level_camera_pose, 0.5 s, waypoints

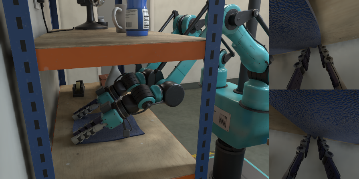R -241 373 831, -86 50 -11, 12 0 -99, 22. L -196 373 656, -86 50 -10, 12 1 -99, 26. Camera 1192, -1 31 95, 100 2 0
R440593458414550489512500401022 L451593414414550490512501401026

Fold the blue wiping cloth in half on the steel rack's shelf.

R440594456415551490512500401006 L451594416415551490512500401005
